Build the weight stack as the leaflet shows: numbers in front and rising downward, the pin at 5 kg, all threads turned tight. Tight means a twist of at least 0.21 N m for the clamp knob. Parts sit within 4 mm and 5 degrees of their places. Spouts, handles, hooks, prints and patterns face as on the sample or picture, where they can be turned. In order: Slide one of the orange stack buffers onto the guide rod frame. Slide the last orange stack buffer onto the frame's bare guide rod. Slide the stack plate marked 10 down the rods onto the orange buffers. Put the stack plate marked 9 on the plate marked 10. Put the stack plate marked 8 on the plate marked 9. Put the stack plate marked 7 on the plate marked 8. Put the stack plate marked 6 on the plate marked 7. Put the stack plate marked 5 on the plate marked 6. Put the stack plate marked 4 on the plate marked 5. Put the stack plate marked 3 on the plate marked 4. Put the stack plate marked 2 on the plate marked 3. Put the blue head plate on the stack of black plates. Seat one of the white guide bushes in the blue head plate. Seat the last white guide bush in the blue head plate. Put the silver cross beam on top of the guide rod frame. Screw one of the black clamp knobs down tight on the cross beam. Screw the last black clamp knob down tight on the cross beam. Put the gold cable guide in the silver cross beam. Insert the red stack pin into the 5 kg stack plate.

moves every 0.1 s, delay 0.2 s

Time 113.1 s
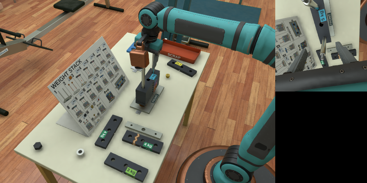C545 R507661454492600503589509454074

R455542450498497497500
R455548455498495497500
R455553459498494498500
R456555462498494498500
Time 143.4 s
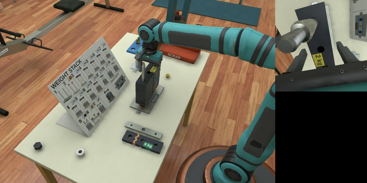C545 R513684466500600500410500543078

R500427506500498500500
R499425515500495500500
R496433527501492499500
R494446539501490499500
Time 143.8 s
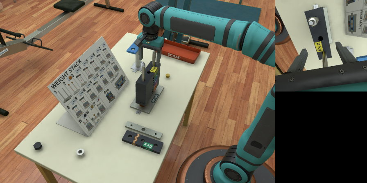C545 R513663467500600500409500542074

R493465551501490498500
R492483559501491498500
R490504567501492498500
R488519571501493499500
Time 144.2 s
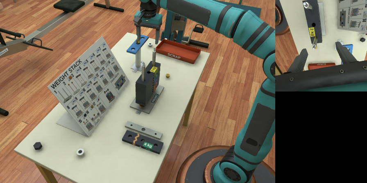C545 R511646481501600501405501532074

R485527574
R484529574500500501500
R484531572499507502500
R486536568499512502500
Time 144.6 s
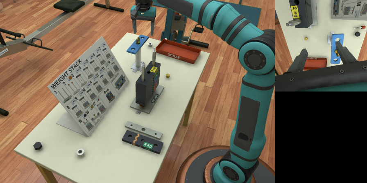C545 R505653508502600501403502525074

R491543556499515502500
R495547542500514502500
R498544524500510501500
R500536511
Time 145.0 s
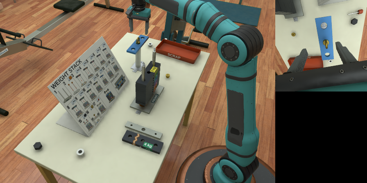C545 R501665527500600499407501537074

R501523503
R501510500
hold
hold
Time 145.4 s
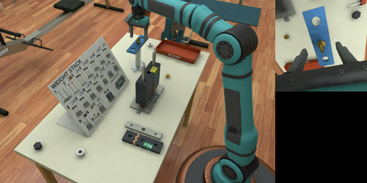C545 R500677531500600499410500543074

R500507500
R499516501501500500500
R499524501
R500523500
R501516499
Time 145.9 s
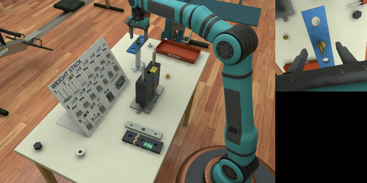C545 R500681532500600500410500543074

hold
hold
R501498499500500501460
R502498500500500501460
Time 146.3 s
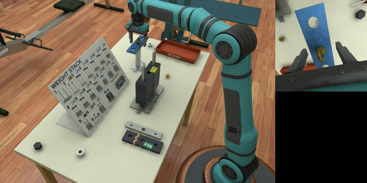C545 R500686532500600500410500543074

R502498500500500500460
R501498500500500500460
R501498499500500500490
R501498499500500500490
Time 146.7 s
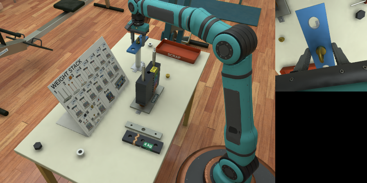C545 R500686532500600500410500543054

R501498499500500500490
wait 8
R501486499
R501472499
R501454499
R502439499
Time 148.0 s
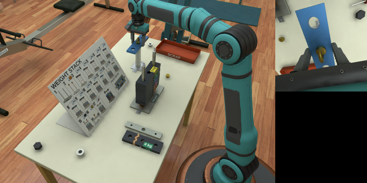C545 R500685532500600500410500543054

R502435499
R501435500
R501437500
R501438499
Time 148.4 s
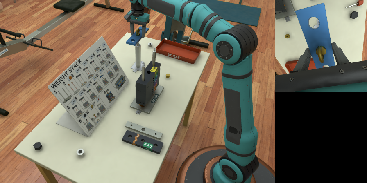C545 R500669532500600500410500543054

R502441496
R503444491
R505448476500501500500
R508452459
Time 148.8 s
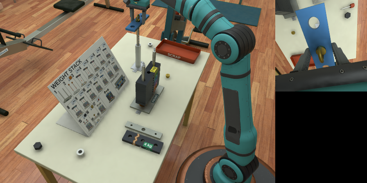C545 R500650531500600500410500543054

R512459439500502501500
R515467426
R516476419500500501500
R516483417
